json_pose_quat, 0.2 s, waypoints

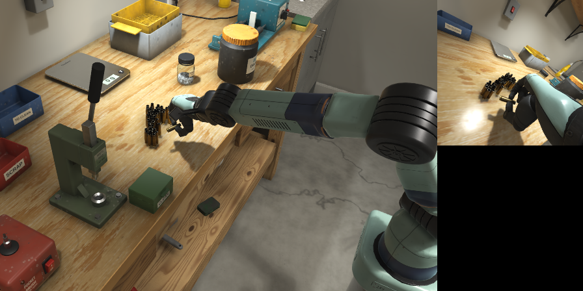R 67 -645 52, -4 -29 -96, -54 -80 26, 0, tips 18 35 106, 19 55 108, 6 44 66, -10 42 59, -22 41 54. Camera 822 -208 732, -71 -29 -64, -45 89 9
{"arm": {"position": [0.067, -0.645, 0.052], "rotation": [0.145, 0.948, -0.282, 0.022], "gripper": 0.000, "thumb": [0.018, 0.035, 0.106], "index": [0.019, 0.055, 0.108], "middle": [0.006, 0.044, 0.066], "ring": [-0.010, 0.042, 0.059], "little": [-0.022, 0.041, 0.054]}}

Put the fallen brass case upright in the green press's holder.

{"arm": {"position": [0.120, -0.633, 0.074], "rotation": [0.230, 0.957, -0.147, -0.104], "thumb": [0.018, 0.038, 0.105], "index": [0.019, 0.052, 0.106], "ring": [-0.010, 0.042, 0.058], "little": [-0.021, 0.041, 0.053]}}
